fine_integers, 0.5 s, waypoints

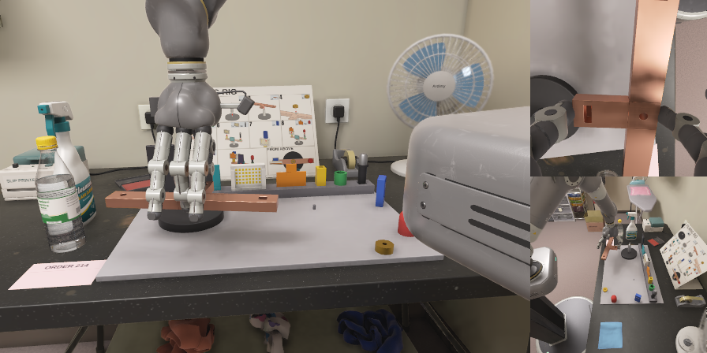R 535 231 134, -1 1 -100, -85 52 1, 88, tips 0 -60 176, 30 101 174, 0 52 178, -30 104 172. Camera -33 357 330, 87 -39 -30, -42 -91 -2
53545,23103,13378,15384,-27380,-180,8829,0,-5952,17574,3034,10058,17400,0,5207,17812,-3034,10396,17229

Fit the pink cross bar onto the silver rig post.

55002,23023,17072,4084,-31139,-183,7374,0,-4083,17481,3034,9416,17645,0,2621,17414,-3034,9731,17557
